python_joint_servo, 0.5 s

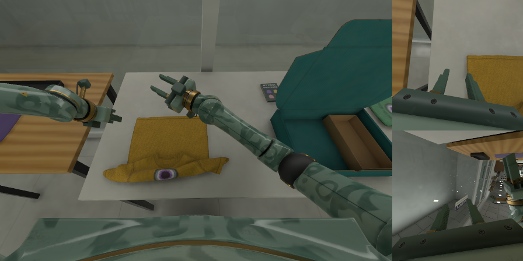R joints 42 9 -54 86 66 -10 137, 554 130 216, 54 84 5, -80 53 -28, 41. L joints -56 125 27 116 58 -37 84, 487 321 105, 47 -8 -88, -17 -99 0, 39. Torso joints 343. Base. Head 0 57. Camera 134 0 566, 54 0 -84, 0 -100 0
right.servo_j([0.738, 0.155, -0.947, 1.498, 1.147, -0.176, 2.396])
right.gripper.move(0.041)
left.servo_j([-0.985, 2.178, 0.468, 2.028, 1.007, -0.650, 1.463])
left.gripper.move(0.039)
torso.move(0.343)
base.move(0.000, 0.000, 0.000)
head.move(-0.001, 0.998)

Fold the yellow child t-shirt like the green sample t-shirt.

right.servo_j([0.730, 0.065, -0.805, 1.485, 1.009, -0.901, 1.951])
left.servo_j([-0.988, 2.179, 0.469, 2.026, 1.005, -0.649, 1.464])
head.move(0.000, 0.996)
